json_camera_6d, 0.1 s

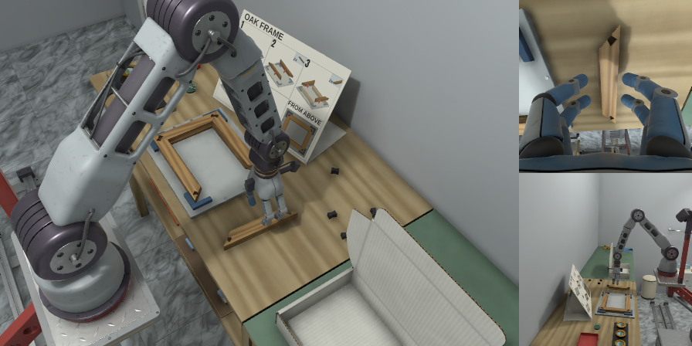R 14 90 1224, -1 65 76, 48 67 -56, 48, tips 19 -32 146, 18 32 146, -18 32 146, -18 -32 146. Base. Camera 1884, 1 -64 -76
{"arm": {"position": [0.014, 0.090, 1.224], "rotation": [0.877, -0.360, 0.319, 0.481, 0.671, -0.564], "gripper": 0.048, "thumb": [0.019, -0.032, 0.146], "index": [0.018, 0.032, 0.146], "middle": [-0.018, 0.032, 0.146], "ring": [-0.018, -0.032, 0.146]}, "base": [0.000, 0.000, 0.000]}

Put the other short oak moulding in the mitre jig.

{"arm": {"position": [0.018, 0.094, 1.220], "rotation": [0.881, -0.354, 0.314, 0.473, 0.675, -0.566], "gripper": 0.048, "thumb": [0.019, -0.033, 0.146], "index": [0.018, 0.033, 0.146], "middle": [-0.018, 0.033, 0.146], "ring": [-0.018, -0.032, 0.146]}, "base": [0.000, 0.000, 0.000]}
